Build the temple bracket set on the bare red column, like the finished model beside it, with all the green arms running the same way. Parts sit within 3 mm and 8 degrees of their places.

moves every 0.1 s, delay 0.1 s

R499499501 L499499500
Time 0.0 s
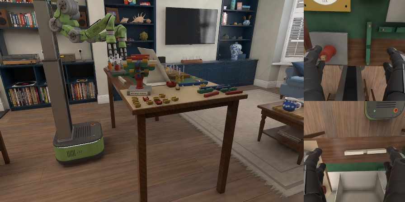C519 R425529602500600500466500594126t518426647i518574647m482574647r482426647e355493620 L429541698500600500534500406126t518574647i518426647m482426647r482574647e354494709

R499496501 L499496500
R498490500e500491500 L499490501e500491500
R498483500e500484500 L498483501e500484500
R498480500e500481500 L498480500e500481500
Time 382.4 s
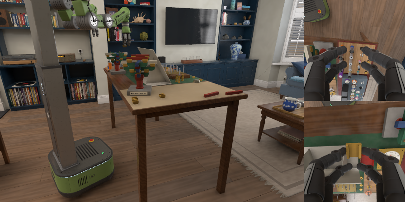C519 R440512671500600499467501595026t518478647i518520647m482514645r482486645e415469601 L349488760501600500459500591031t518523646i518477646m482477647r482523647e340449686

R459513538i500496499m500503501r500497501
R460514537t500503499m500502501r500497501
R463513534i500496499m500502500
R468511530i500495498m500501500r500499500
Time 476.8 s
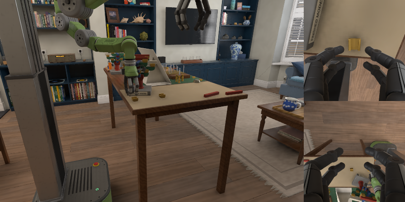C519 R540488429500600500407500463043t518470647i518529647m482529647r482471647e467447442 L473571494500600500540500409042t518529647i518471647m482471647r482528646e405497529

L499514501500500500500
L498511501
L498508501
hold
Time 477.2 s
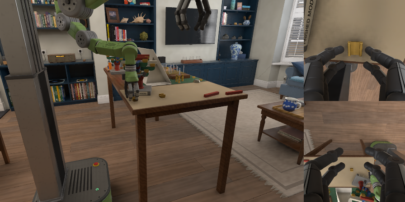C519 R540488429500600500407500463043t518470647i518529647m482529647r482471647e467447442 L473577494500600500540500408042t518529647i518471647m482471647r482528646e406498529

L498501501
hold
Lt500497500i500503500m500503500r500498500
Lt500494500i500505500m500505500r500496500
Li500505500m500505500r500496500
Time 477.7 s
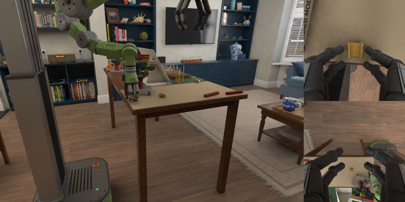C519 R540488429500600500407500463043t518470647i518529647m482529647r482471647e467447442 L473578494500600500540500409041t518528647i518472647m482472647r482528646e406498529

Lt500494500i500505500m500505500r500496500
Lt500496500i500505500m500505500r500496500
Lt500497500m500504500r500496500
Lt500498499i500503499m500502499r500499500
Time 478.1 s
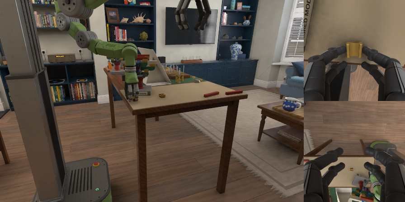C519 R540488429500600500407500463043t518470647i518529647m482529647r482471647e467447442 L473578494500600500540500409028t518521647i518477647m482478647r482523646e406498529

Lt500494498i500507498m500506498r500495499
Lt500492497i500510496m500508497r500492497
Li500510497
Lt500492498i500511497m500506498r500494498
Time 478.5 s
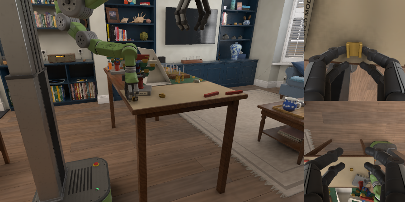C519 R540488429500600500407500463043t518470647i518529647m482529647r482471647e467447442 L473578494500600500540500409026t518520646i518478646m482485644r482517645e406498529

L499499500
Lm500502500
L499498500t500493498i500510497m500500501r500500501
L499490500500498500500t500495498i500508498m500497501r500503501
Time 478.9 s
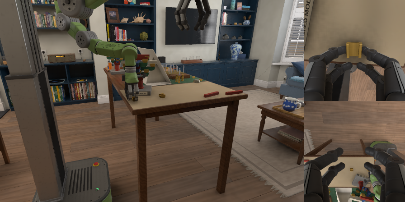C519 R540488429500600500407500463043t518470647i518529647m482529647r482471647e467447442 L473578494500600500540500409026t518520647i518478646m482489643r482513643e406498529

L499479499500496500500t500496499i500506499m500496502r500504502
L501465497500492500500t500497499i500505499m500495501r500505501
L503454495500487500500i500504499m500496501r500504501
L505446495500482500500t500497499m500497501r500503501
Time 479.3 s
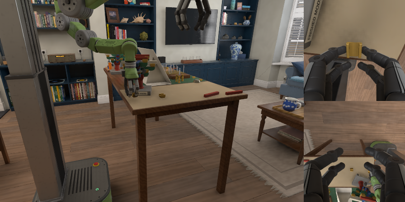C519 R540488429500600500407500463043t518470647i518529647m482529647r482471647e467447442 L474567493500600500549500413027t518520647i518478647m482485645r482517645e406496529

L506442497500479500500i500505498
L508441500500478501500t500495499i500508498m500502500r500498500
L509442504501477501500m500503499r500497499
L510442510501476501500t500494498i500509498
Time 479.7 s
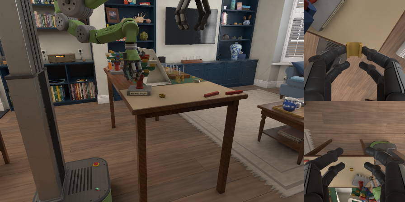C519 R540488429500600500407500463043t518470647i518529647m482529647r482471647e467447442 L477542492500600500573500432027t518520647i518478647m482484646r482518646e409487528

L511443516500475500500i500507498
L512447524500473500500t500496498i500506498m500499500r500501500
L511453532500472501500t500497499i500505499m500497501r500503501
L511460540500471501500
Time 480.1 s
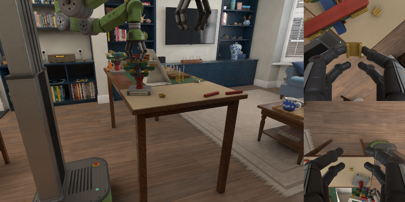C519 R540488429500600500407500463043t518470647i518529647m482529647r482471647e467447442 L483519500500600500593500464027t518520647i518478647m482485645r482516645e414477530

L512467546500471500500t500495499i500507498m500501500r500499500
L512475552501472500500t500494498i500509497m500503499r500497499
L511480555501473500500
L510482555500473500500i500508498m500501499
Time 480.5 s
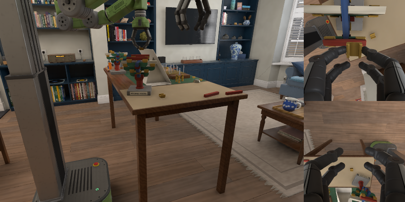C519 R540488429500600500407500463043t518470647i518529647m482529647r482471647e467447442 L489506520500600500600500506026t518520647i518478647m482485645r482516645e418469537

L510483554500474500500i500507498m500499500r500501500
L509485549501477500500t500495499
L507488541501480500500
L504491530500485500500
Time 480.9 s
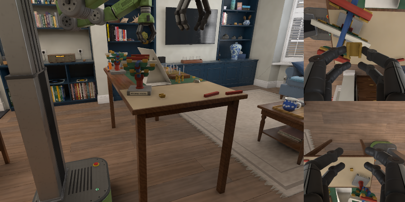C519 R540488429500600500407500463043t518470647i518529647m482529647r482471647e467447442 L495500541500600500591500542026t518520647i518478647m482485645r482516645e423465545

L502493521500490500500
L500496511
L499498503501499500500i500506499
L498499500t500496499m500499501r500501501
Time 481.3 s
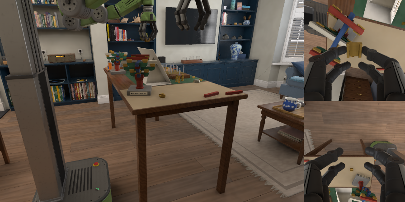C519 R540488429500600500407500463043t518470647i518529647m482529647r482471647e467447442 L497498549500600499585500553026t518520647i518478647m482485645r482517645e424463548

Li500505499m500498501r500502501
Lt500497499
Li500504499m500498500r500502500
Lt500498499
Li500503499m500498500r500502500
Lt500497499i500505499m500499500r500501500
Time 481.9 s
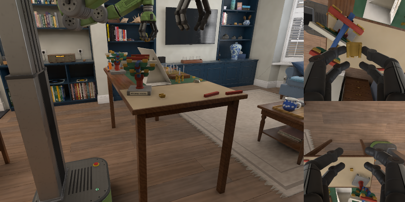C519 R540488429500600500407500463043t518470647i518529647m482529647r482471647e467447442 L497498549500600500585500553027t518521647i518478647m482482646r482520646e424463548

Lt500494498i500508497m500504499r500496499
Lt500492497i500511496m500507498r500493498
Lt500491497i500512496m500507498r500492498
Lt500492498i500511497r500495499 B501500502
Lt500493498i500510497m500501500r500499500 B506502507
